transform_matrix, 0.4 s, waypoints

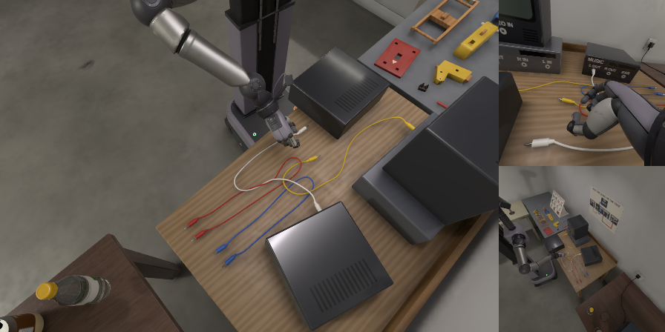R 433 -244 846, 27 54 -80, 91 -42 2, 12, tips 15 22 91, 14 57 91, 5 37 62, -9 34 55. Base. Camera 697 -574 1560, -34 21 -92, 55 83 -2
matrix: 0.321 0.908 0.269 0.433 0.728 -0.418 0.543 -0.244 0.606 0.021 -0.795 0.846; gripper: 0.012; thumb: 0.015 0.022 0.091; index: 0.014 0.057 0.091; middle: 0.005 0.037 0.062; ring: -0.009 0.034 0.055
base: 0.000 0.000 0.000

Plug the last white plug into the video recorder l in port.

matrix: 0.066 0.996 0.059 0.397 0.871 -0.086 0.483 -0.214 0.486 0.020 -0.874 0.827; gripper: 0.013; thumb: 0.015 0.021 0.090
